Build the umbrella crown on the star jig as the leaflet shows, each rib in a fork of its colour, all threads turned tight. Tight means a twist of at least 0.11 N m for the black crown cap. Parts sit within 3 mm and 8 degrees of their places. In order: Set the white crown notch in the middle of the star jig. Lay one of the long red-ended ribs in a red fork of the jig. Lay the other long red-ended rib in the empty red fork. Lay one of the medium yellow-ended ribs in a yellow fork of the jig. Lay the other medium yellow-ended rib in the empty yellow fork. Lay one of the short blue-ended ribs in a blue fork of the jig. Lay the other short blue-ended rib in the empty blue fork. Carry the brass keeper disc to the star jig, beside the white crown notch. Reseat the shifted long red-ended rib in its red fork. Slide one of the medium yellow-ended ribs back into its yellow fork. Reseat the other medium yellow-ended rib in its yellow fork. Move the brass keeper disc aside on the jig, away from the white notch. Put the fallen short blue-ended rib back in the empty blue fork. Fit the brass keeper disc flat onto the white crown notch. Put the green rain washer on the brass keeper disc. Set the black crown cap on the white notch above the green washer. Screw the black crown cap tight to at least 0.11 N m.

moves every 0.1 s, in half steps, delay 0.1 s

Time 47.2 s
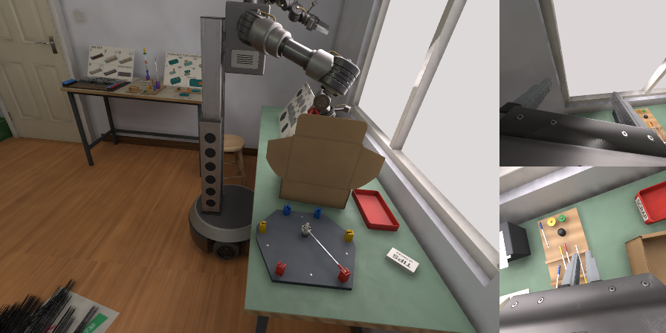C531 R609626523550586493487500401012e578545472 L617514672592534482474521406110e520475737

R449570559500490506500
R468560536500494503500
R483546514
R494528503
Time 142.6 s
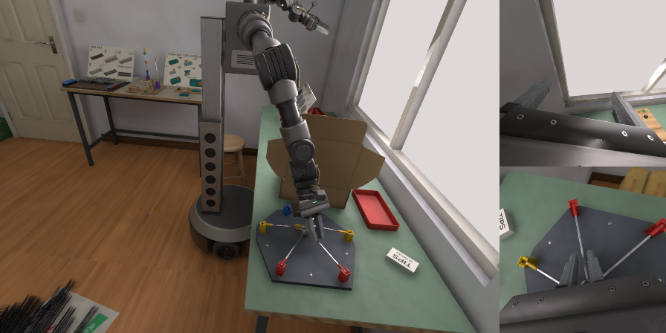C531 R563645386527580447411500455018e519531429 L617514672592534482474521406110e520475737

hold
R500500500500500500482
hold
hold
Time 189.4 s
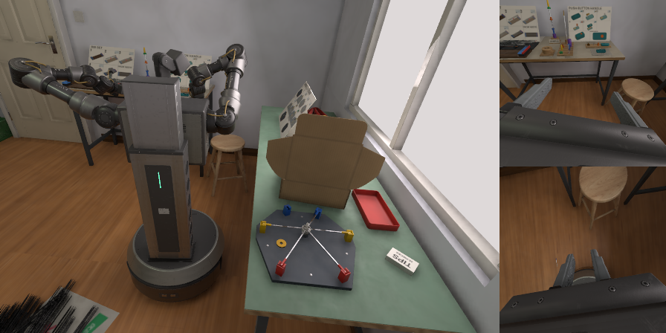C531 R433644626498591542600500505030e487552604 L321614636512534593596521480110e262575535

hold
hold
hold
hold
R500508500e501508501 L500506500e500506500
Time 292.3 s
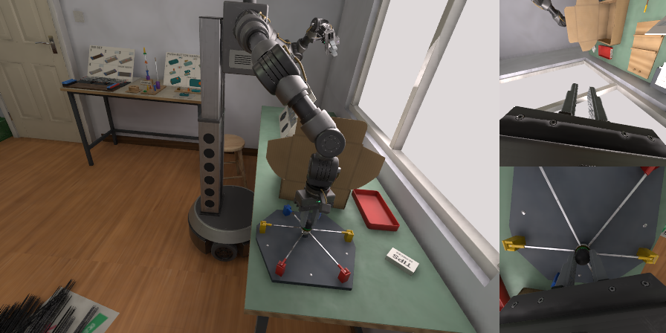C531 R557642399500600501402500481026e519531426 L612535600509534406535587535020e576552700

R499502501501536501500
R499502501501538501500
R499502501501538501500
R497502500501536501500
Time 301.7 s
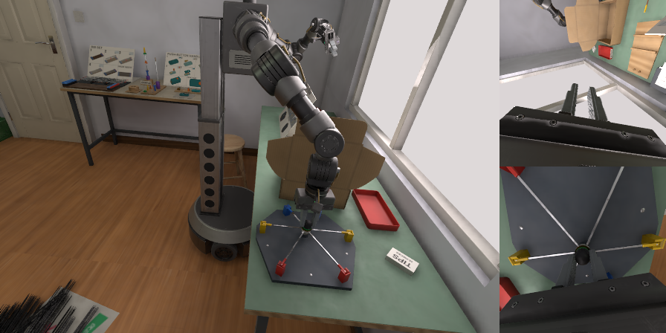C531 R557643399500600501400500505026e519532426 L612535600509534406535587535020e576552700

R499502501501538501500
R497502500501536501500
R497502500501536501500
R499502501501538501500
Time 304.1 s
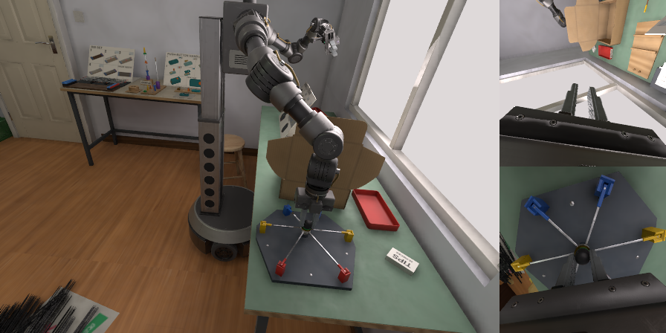C531 R557643399500600500600500493026e516537427 L612535600509534406535587535020e577552700

R499502501501500501510
R499502501501500501507
hold
hold
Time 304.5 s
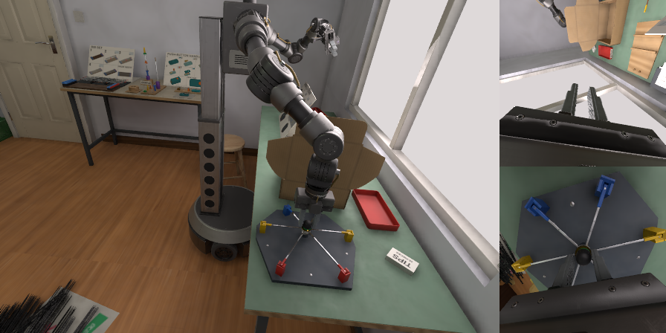C531 R557643399499600500600501492033e516538427 L612535599509534406535587535020e576552700

hold
R499500501
R499500501500476500500
R499500501499434499500
R501498501499404499500
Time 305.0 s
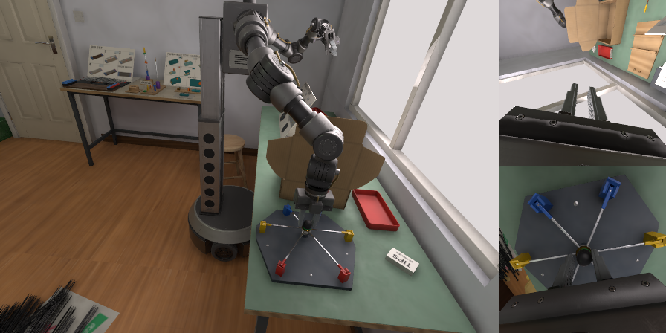C531 R556643399500600500599500514033e516537427 L612535599509534406535587535020e577552700

R500498500500394500500
R500498500500394500500
R500500500500394500500
R500500500500394500500
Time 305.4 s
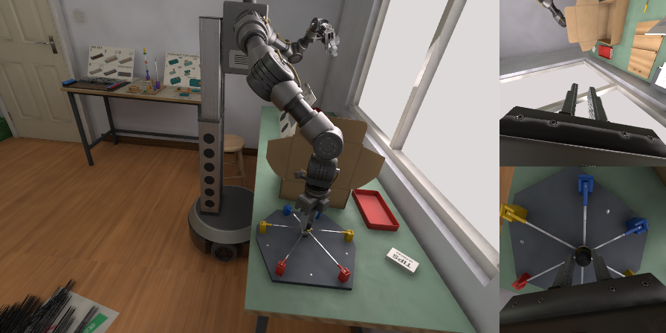C531 R556643399500600500562500579033e516536427 L612535599509534406535587535020e576552700

R500500500500392500500e508488500
R500500500499392499500
R500498500499392499500
R499500501499394501500
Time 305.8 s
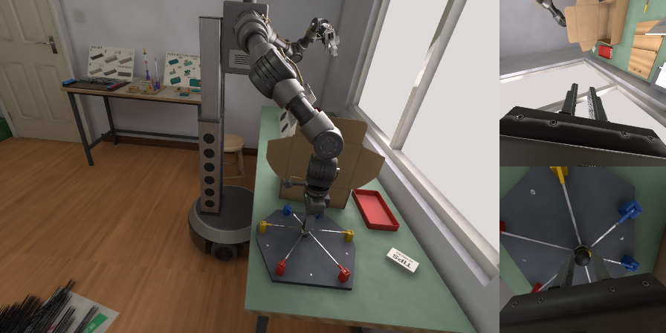C531 R556643399500600500488500599033e517534427 L612535599509534406535587535020e576552700

R500500500499394501500
R500500500500392500500
R501498499500392500500
R500498500500416500500
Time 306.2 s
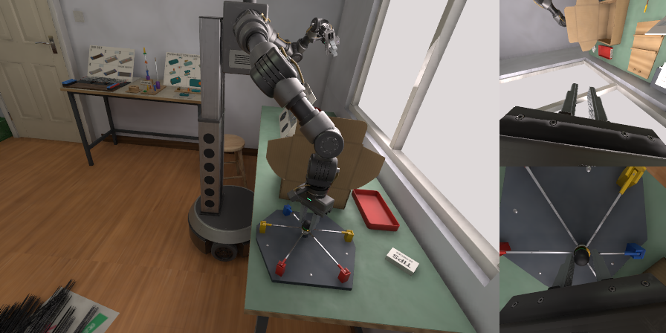C531 R556643399500600499422500563033e518533426 L612535599509534406535587535020e576552700

R500500500500458500500
hold
hold
R500500500499500499488
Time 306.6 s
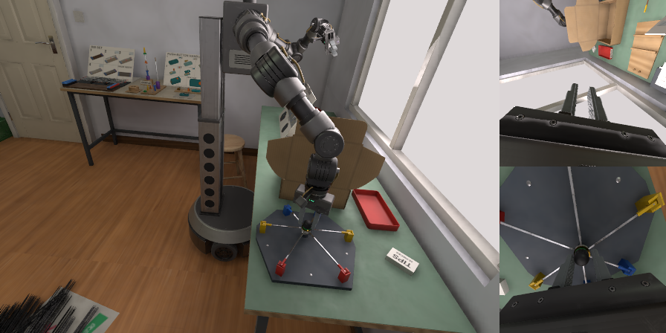C531 R556643399500600500412500547033e518533427 L612535599509534406535587535020e576552700

hold
R500498500500500500500
hold
hold
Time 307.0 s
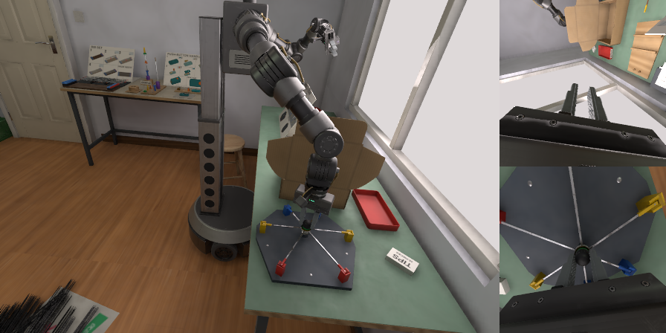C531 R557643399500600499412500547026e518533426 L612535599509534406535587535020e576552700

R499500501500500500493
R499500501500500500504
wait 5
R499500501500542500500
R499500501501584499500
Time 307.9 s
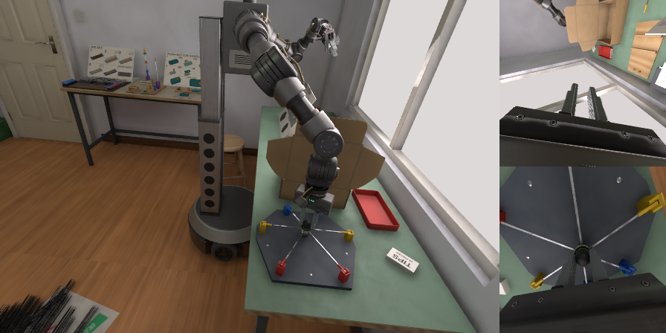C531 R557643399500600499417501556026e518533426 L612535599509534406535587535020e576552700

R499500501501604499500
R499500501503604500500
R499500501501606501500
R499500501501604501500e501500501
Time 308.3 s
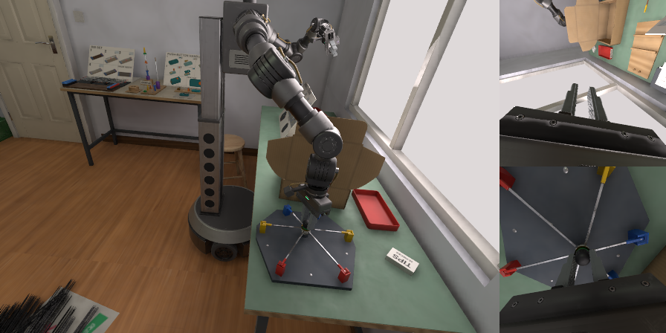C531 R557643399500600499478501597026e517534427 L612535599509534406535587535020e576552700

R499500501501604499500
R497500500501606499500
R497500500501604501500
R497500500501604501500
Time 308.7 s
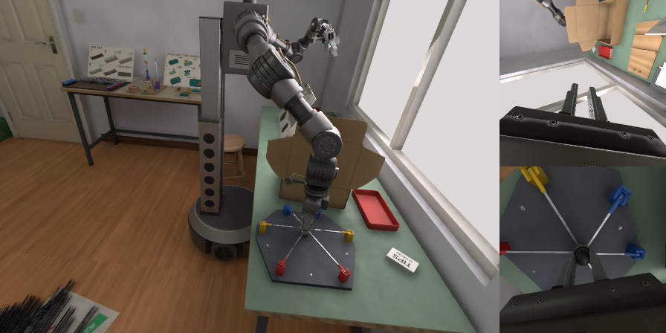C531 R557643399501600499550500586026e516535427 L612535599509534406535587535020e577552700

R497500500500606500500
R497500500500598500500
R497500500500562500500
R497500500500526500500
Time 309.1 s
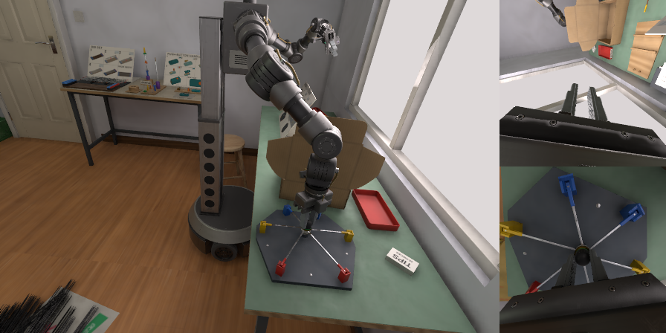C531 R557643399501600499592500540026e515536427 L612535600509534406535587535020e577552700

hold
hold
R497500500501478501500
R497500500501460501500
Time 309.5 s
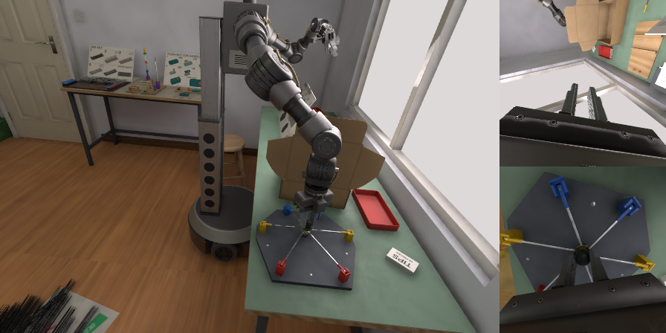C531 R557643399501600499591500542026e515536427 L612535600509534406535587535020e577552700

R497500500499466501500
hold
hold
hold
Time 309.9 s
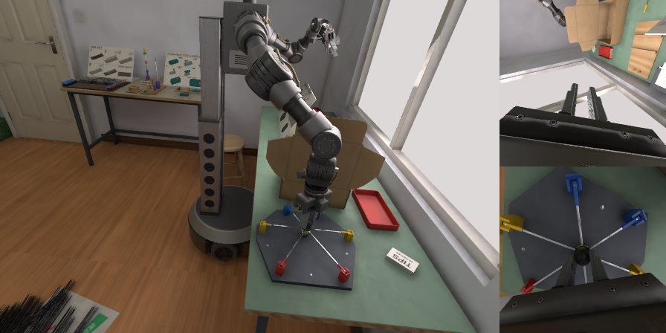C531 R557643399501600498584500555026e515536427 L612535600509534406535587535020e577552700

R499500499501498501516
hold
hold
hold
R501498501
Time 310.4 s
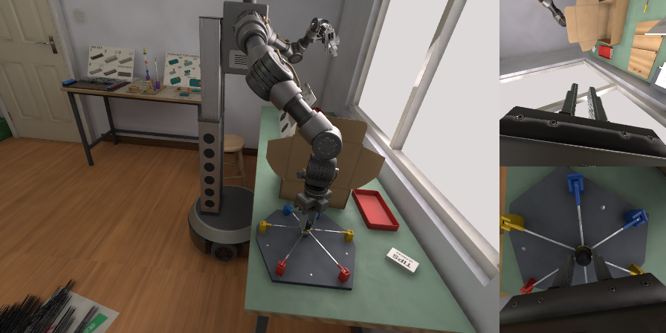C531 R556643399500600499583500555042e516536427 L612535599509534406535587535020e577552700

hold
hold
R500500500
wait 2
R500488500
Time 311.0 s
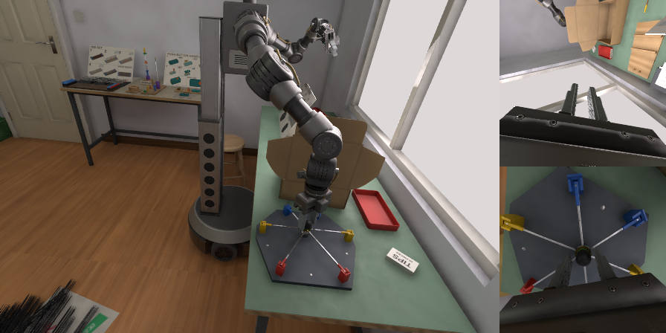C531 R556643399500600499583500555042e516536427 L612535599509534406535587535020e577552700

R499474501
R497454500498500496500
R492440500500500492518
R479426497500500479500
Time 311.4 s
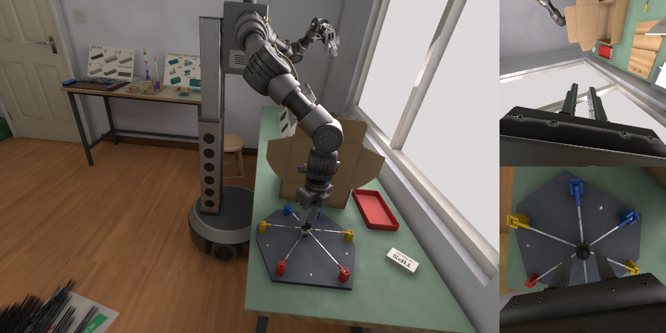C531 R556635399503600498583498555042e510529425 L612535599509534406535587535020e577552700

R467418498499500465500
R456414501500500455500e398372497
R455418505502500453500e410382511
R462436503501500460500
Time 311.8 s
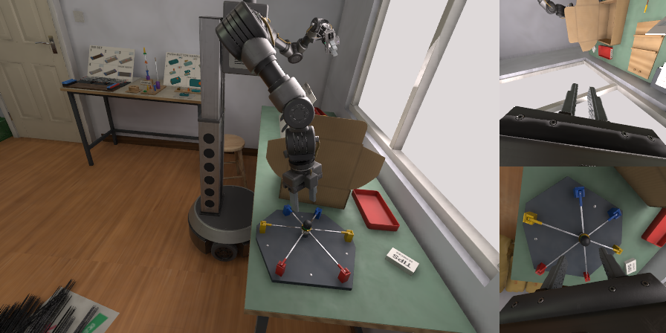C531 R548618399531595498580475555060e491505424 L611535599509534406535587535020e576552700

R473458503500500473500
R490480502502500486500
hold
R500500497
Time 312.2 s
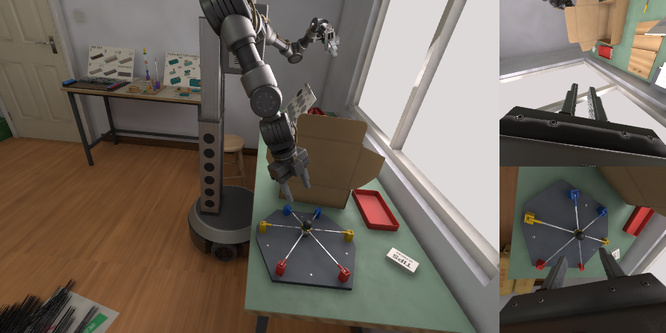C531 R545612400543590498576465555060e486498425 L612535600509534406535587535020e577552700

hold
hold
hold
hold
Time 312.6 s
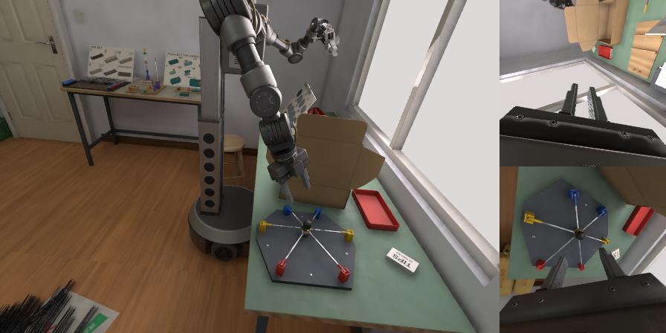C531 R545612399543590498576465555060e486498425 L612535600509534406535587535020e577552700

hold
hold
hold
hold
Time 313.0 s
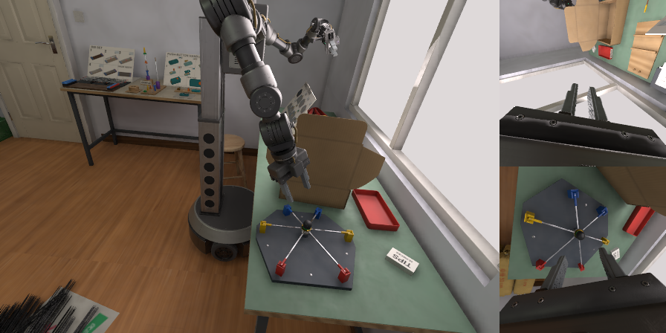C531 R545612399543590498576465555060e486498425 L612535599509534406535587535020e577552700

hold
hold
hold
hold
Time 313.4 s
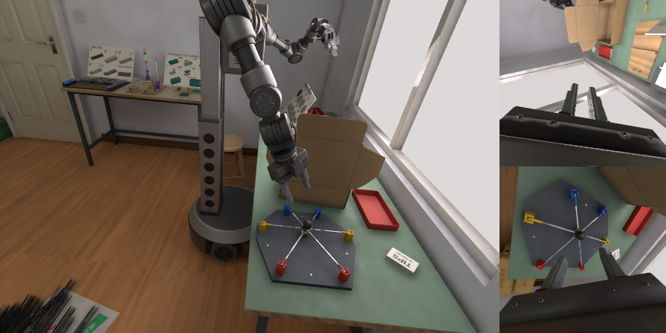C531 R545612399543590498576465555060e486498425 L612535600509534406535587535020e577552700

done
